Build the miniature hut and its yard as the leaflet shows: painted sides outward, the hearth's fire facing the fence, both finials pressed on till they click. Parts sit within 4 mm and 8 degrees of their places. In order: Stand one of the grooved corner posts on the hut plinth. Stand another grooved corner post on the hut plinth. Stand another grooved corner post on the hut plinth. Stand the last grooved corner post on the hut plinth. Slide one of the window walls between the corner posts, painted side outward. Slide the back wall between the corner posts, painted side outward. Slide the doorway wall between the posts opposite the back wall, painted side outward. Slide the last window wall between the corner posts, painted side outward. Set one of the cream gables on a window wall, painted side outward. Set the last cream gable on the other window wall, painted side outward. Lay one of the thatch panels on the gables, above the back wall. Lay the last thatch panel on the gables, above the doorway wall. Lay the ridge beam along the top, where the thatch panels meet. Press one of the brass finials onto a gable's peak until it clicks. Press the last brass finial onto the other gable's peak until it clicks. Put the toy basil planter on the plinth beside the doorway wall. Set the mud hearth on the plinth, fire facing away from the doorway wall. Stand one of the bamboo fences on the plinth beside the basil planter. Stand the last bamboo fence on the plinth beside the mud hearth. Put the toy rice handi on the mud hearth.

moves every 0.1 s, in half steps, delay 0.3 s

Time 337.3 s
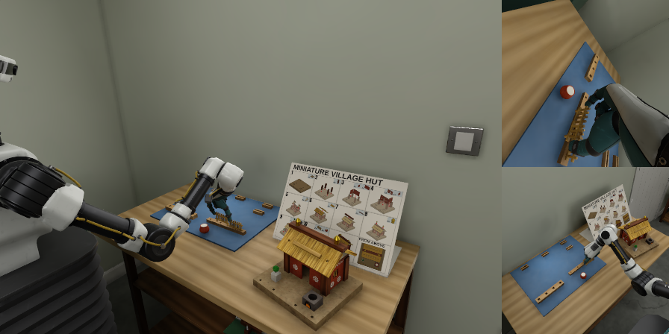C520 R465642514517596520423500564047t516504624i515586625m506545563r490542556l478541551e424623441

R543500392500506502500
R543500392500506500500
R543500392500508500500
R543502392500508500500
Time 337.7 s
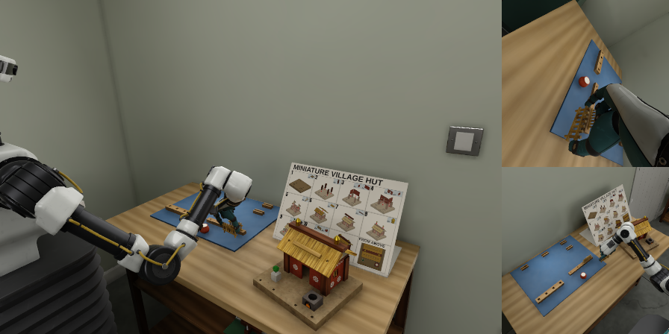C520 R474642493518596519427500568047t516504624i515586625m506545563r490543556l478542551e434624417

R543502392500506500500
R540504397500506500500
R537504405500506500500
R529504424500506500500
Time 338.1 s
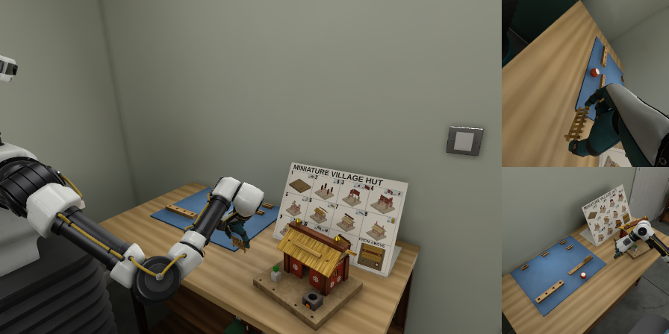C520 R483643471519597518430500572047t516504624i515586625m506545563r490543556l478542551e442614390

R519502447
R511500470
R504498487
hold
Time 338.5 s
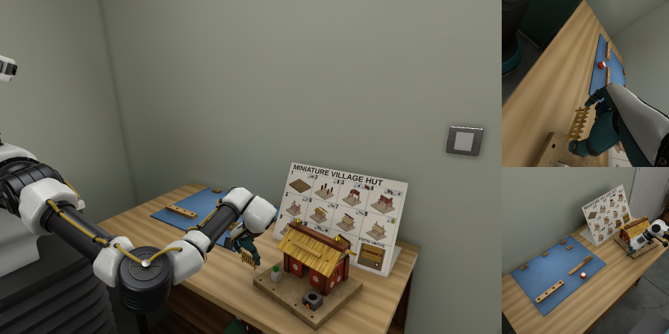C520 R491644452520596518433500574047t516504624i515586625m506545563r490543556l478542551e445595370

hold
hold
B500497500
B500488500
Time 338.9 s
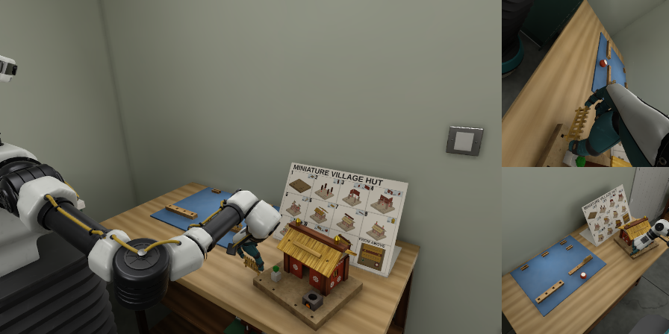C520 R492645448520597517434500575047t516504624i515586625m506545563r490543556l478542551e445590368

B501477501
B501470501
B501472500
B500481500
hold
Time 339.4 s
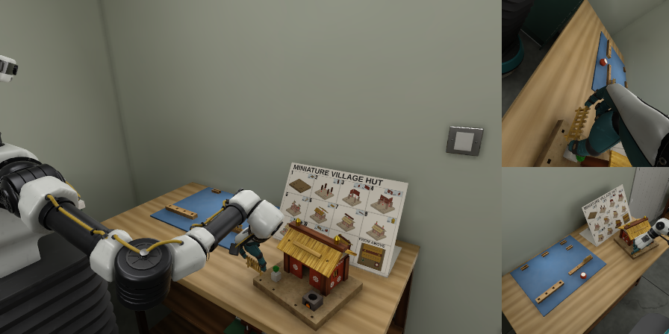C520 R496644446520596517433500575047t516504624i515586625m506545563r490543556l478542551e449591365

hold
hold
hold
hold
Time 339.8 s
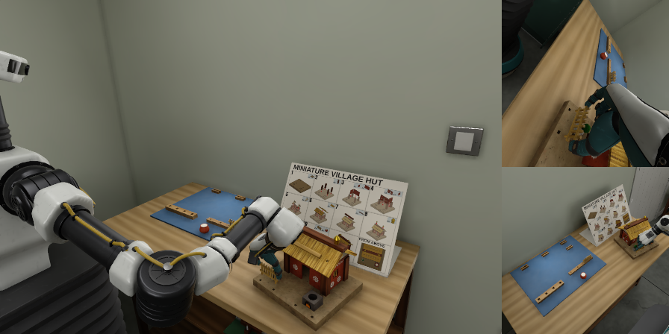C520 R505646440519597518434499575047t516504624i515586625m506545563r490543556l478542551e456590360

hold
hold
hold
R496508501
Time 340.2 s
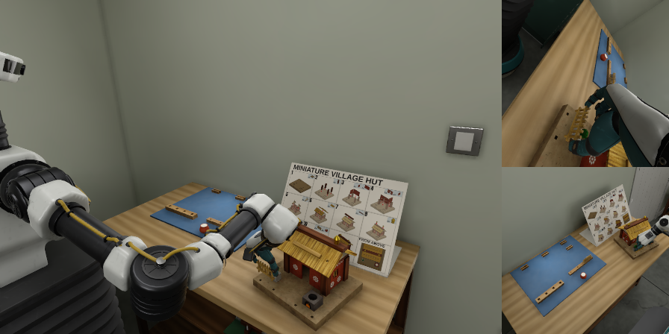C520 R503645441520597517434500575047t516504624i515586625m506545563r490543556l478542551e456590361

R496522501500502498500
R496528501
R496524499
R498514500
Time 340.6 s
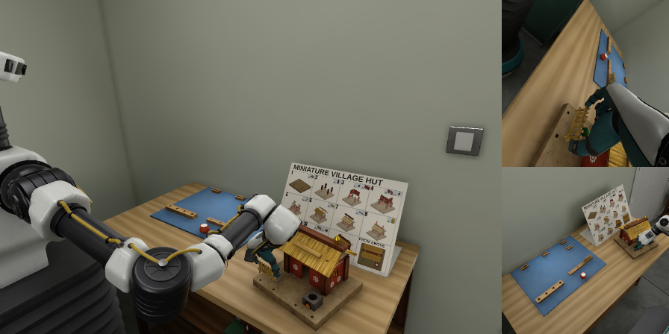C520 R503645441520597517433500575047t516504624i515586625m506545563r490543556l478542551e456591361

hold
hold
hold
hold
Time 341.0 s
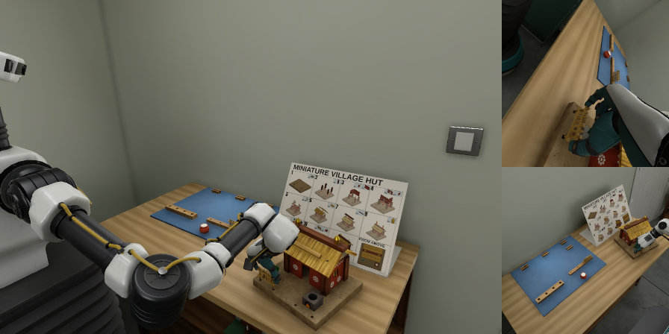C520 R503651441520596517434500575047t516504624i515586625m506545563r490543556l478542551e455595361

hold
hold
R498494502
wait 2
R498498500
hold
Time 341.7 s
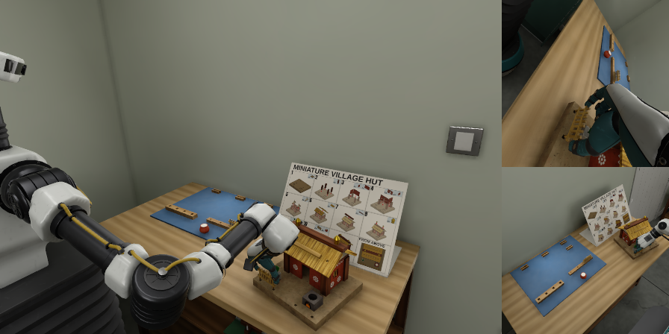C520 R503651441520596518434500575047t516504624i515586625m506545563r490543556l478542551e455595361

hold
R498498498
R500500498
hold
hold
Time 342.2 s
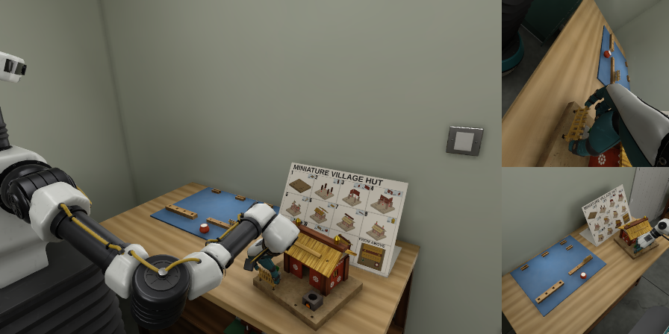C520 R503651441520596518434500575047t516504624i515586625m506545563r490543556l478542551e455595362

R498496500500500498500
hold
hold
R496496501
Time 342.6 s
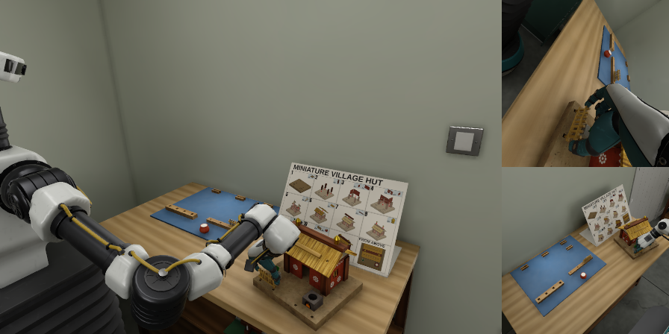C520 R503651441520596518434500575047t516504624i515586625m506545563r490543556l478542551e455596362

hold
R496498501
R496502499
R496506499
R498506500
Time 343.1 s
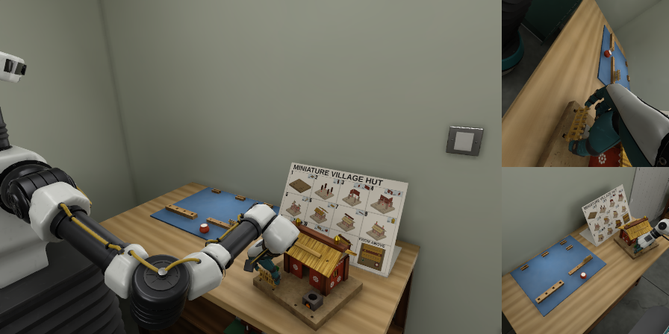C520 R503651441521596518434500575047t516504624i515586625m506545563r490543556l478542551e455595361

R498506502
R498506502
R498506500
R498502500
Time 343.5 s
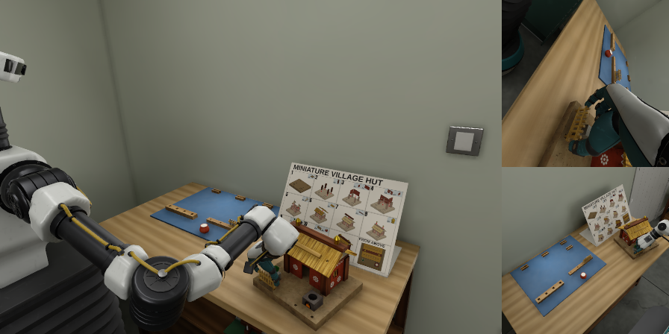C520 R503653441521596518434500575047t516504624i515586625m506545563r490543556l478542551e454596362

hold
hold
Rt499507500i500493500
Rt500502500i500498500
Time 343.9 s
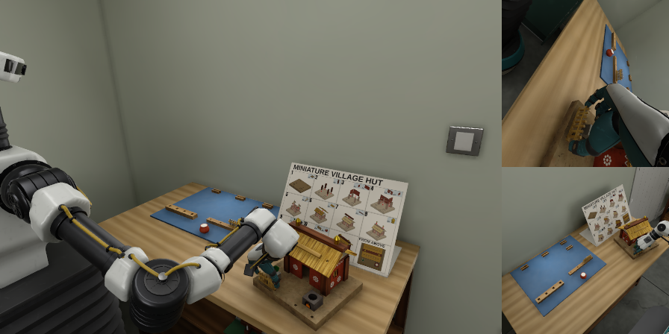C520 R503654441521596518434500575047t516504624i515586625m506545563r490543556l478542551e454598362

Rt500499500i500501500
Rt500497500i500503500
Rt500495500i500505500
Rt500493500i500509500m500499505r500498504l501498502
Rt500497500i500507500m500498507r500499503l500499503
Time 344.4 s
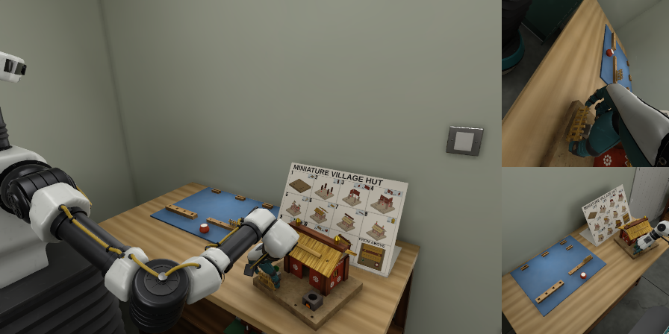C520 R503654441521596518434500575048t515503624i515587625m506545563r490543556l478542551e454598362

Rt500499500m500498508r500498507l501498506
Rm500500506r500500504
Rm500501504r500499503l500500502
Rr500500502l500500502
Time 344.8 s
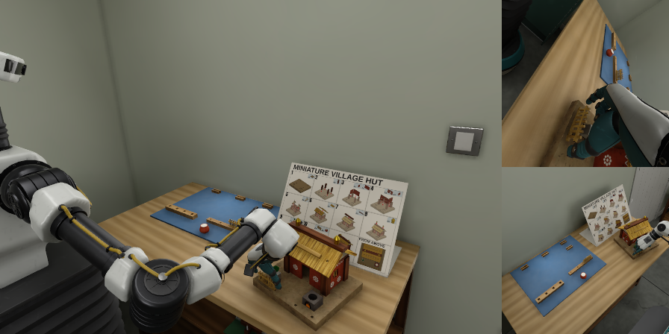C520 R503654441521596518434500575058t515496624i515596625m506543567r490542558l478540553e454598362

Rr500500502
Rm500500501r500500502l501499503
Rr500500502
R498488500
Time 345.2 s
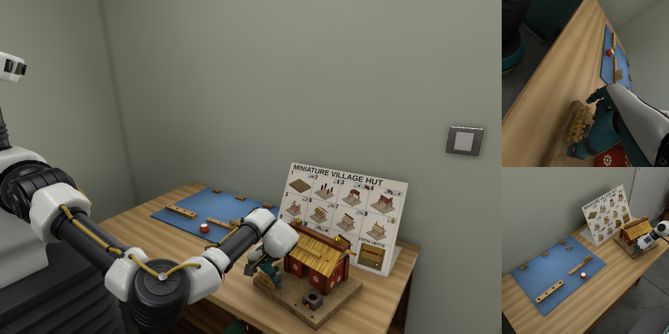C520 R503654441521596518434500575058t515497624i515597625m506544573r490541564l478539558e454598362

R498472500r500499501
R495458505
R491448515
R483446538502498500500
R476450567502496498500
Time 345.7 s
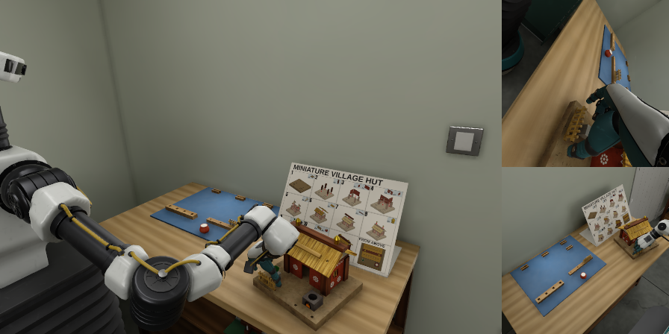C520 R503651441521596518434500575058t515497624i515597625m506543574r490541566l479539560e454596362

R468462590504494499500
R464470601502492498500
R463476605503492496500
R463480607503492496500
